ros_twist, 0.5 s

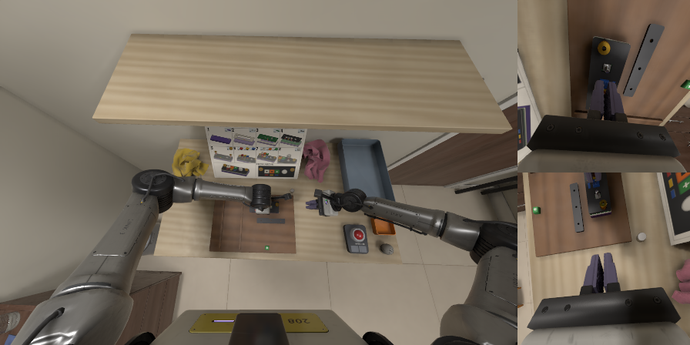R 350 -220 98, 2 67 -74, 100 -3 0, 6. L 357 -26 65, 0 -11 -99, -100 3 0, 6. Base. Head 0 69. Camera 216 0 833, 36 0 -93, 0 -100 0

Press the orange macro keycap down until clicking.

right_twist: {linear: {x: 0.000, y: 0.000, z: 0.000}, angular: {x: 0.00, y: 0.00, z: 0.00}}
right_gripper: {position: 0.008}
left_twist: {linear: {x: 0.000, y: 0.000, z: -0.023}, angular: {x: 0.00, y: 0.00, z: 0.00}}
left_gripper: {position: 0.008}
cmd_vel: {linear: {x: 0.000, y: 0.000}, angular: {z: 0.000}}
head: {pan: 0.00, tilt: 0.00}
